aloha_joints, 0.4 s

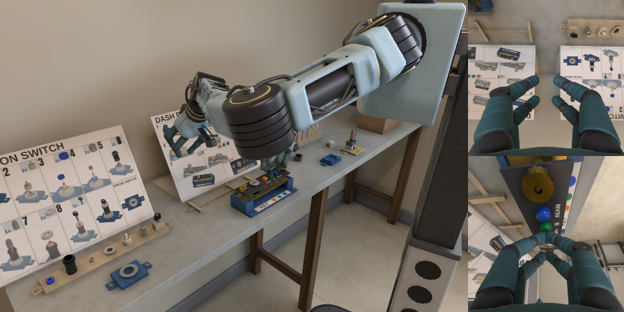R joints 38 43 -80 105 55 -37 -100, 396 -22 924, 19 59 -78, -94 34 3, 0, tips 18 -6 131, 19 6 131, -19 6 131, -19 -6 132. L joints 52 63 -65 112 52 -59 -54, 542 241 1071, 53 -14 -84, 26 97 0, 20, tips 19 18 131, 19 -18 131, -19 -18 131, -19 18 132. Torso joints 876. Base. Camera -14 891 1454, 46 -77 -44, -86 -51 1
[0.904, 1.103, -1.141, 1.953, 0.912, -1.026, -0.939, 0.18, 0.019, 0.018, 0.131, 0.019, -0.018, 0.131, -0.019, -0.018, 0.131, -0.019, 0.018, 0.132, 0.661, 0.757, -1.392, 1.833, 0.957, -0.644, -1.754, 0.00, 0.018, -0.006, 0.131, 0.019, 0.006, 0.131, -0.019, 0.006, 0.131, -0.019, -0.006, 0.132, 0.876, 0.000, 0.000, 0.000]

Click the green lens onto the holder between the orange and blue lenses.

[0.906, 1.097, -1.141, 1.943, 0.914, -1.027, -0.944, 0.18, 0.018, 0.018, 0.132, 0.019, -0.018, 0.131, -0.019, -0.018, 0.131, -0.019, 0.018, 0.132, 0.655, 0.741, -1.402, 1.789, 0.974, -0.618, -1.784, 0.00, 0.018, -0.001, 0.129, 0.019, -0.004, 0.127, -0.019, -0.007, 0.126, -0.019, 0.007, 0.126, 0.876, 0.000, 0.000, 0.000]
